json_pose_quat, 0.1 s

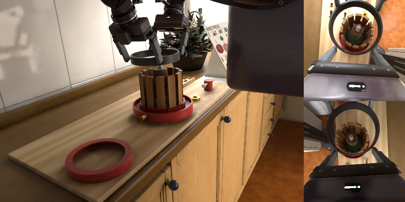R 460 -271 224, 1 45 -89, 100 0 1, 110. L 459 -131 224, 0 -43 -90, -100 -1 1, 110. Base. Camera 12 466 360, 54 -76 -35, -83 -56 -7
{"right": {"position": [0.460, -0.271, 0.224], "rotation": [0.160, -0.687, -0.689, -0.166], "gripper": 0.110}, "left": {"position": [0.459, -0.131, 0.224], "rotation": [0.159, 0.694, -0.685, 0.154], "gripper": 0.110}, "base": [0.000, 0.000, 0.000]}

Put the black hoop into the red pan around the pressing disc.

{"right": {"position": [0.451, -0.284, 0.201], "rotation": [0.166, -0.686, -0.688, -0.166]}, "left": {"position": [0.451, -0.151, 0.202], "rotation": [0.164, 0.689, -0.687, 0.163]}}
